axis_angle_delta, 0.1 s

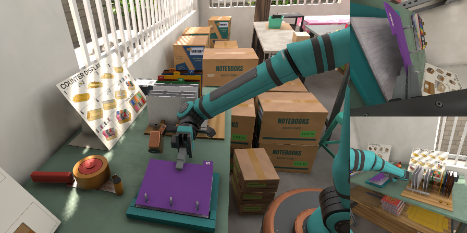R 631 -49 883, 31 92 -26, 8 24 97, 1. Base. Camera 669 472 1369, -5 -86 -51, -99 9 -5

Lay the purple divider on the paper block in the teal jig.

position: 0.0 0.0 -0.3; gripper: 0.0
base: 0.0 0.0 0.0
